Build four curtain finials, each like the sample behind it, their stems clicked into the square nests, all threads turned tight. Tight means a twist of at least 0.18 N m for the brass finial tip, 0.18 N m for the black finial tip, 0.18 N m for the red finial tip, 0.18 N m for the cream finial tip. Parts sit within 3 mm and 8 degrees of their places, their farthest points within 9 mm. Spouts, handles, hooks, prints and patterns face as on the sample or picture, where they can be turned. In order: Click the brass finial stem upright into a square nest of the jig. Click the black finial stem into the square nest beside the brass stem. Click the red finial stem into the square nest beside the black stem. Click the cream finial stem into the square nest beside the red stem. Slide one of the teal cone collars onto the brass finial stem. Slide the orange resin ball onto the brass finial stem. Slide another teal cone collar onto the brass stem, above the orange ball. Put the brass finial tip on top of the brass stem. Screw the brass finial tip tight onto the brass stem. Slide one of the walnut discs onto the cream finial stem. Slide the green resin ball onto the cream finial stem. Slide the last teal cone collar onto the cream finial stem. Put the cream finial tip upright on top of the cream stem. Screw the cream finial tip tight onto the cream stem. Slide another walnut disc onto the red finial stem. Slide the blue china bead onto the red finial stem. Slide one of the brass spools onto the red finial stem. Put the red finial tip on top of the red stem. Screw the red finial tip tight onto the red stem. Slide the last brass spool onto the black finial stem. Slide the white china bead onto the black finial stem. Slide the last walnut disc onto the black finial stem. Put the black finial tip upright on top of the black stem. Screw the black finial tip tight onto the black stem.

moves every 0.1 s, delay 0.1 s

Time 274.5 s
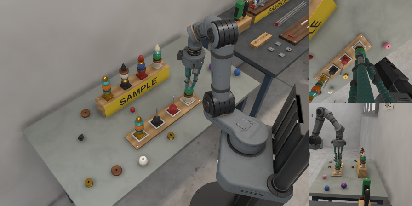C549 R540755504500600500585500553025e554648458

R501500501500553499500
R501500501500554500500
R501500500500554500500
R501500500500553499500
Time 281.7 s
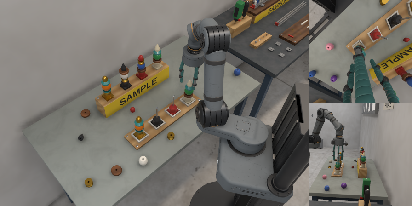C549 R540749504500600502436501424068e549649450

R474473480504486500500
R463485471504486500500
R459496467504487500500
R457500466503487500500
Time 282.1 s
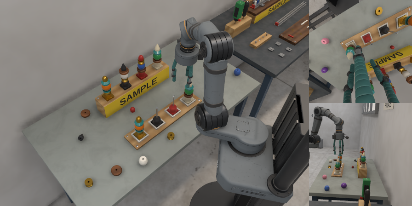C549 R526741493499600509452507412068e546647435

R457500466503487500500
R457500466504487500500
R457500467504488500500
R456501467503488500500
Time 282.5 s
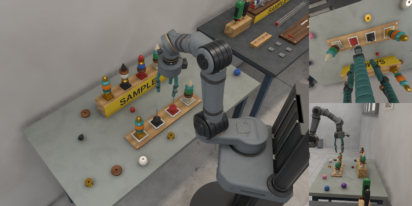C549 R507741478497599514470513405068e542647424

R455501469503487501500
R453502473504486501500
R451504476504485501500
R449506482504485501500
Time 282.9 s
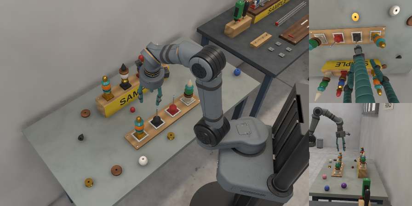C549 R486742466494598519491518402068e535648419

R448507488504485501500
R447509494504485501500
R446511500505485501500
R446512507505486501500
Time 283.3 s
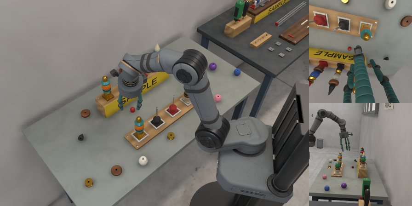C549 R463746462490597524513525404068e520654420

R447513513504486501500
R449514519504486502500
R451515523504486502500
R452515525504487502500
